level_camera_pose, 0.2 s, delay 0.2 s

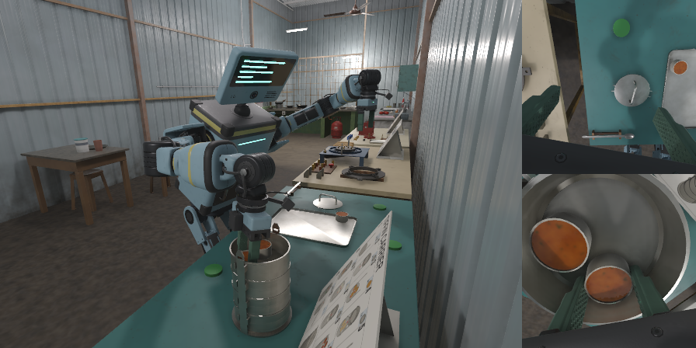R -43 367 574, -12 99 -6, 44 0 -90, 49. L 466 169 1295, 0 100 1, -65 0 -76, 110. Base. Camera 534, -1 28 96, 100 3 0
R489592394488599494544500410049 L617542574500600501435500424110 B500500500

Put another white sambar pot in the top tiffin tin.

R489592394488599494544500410064
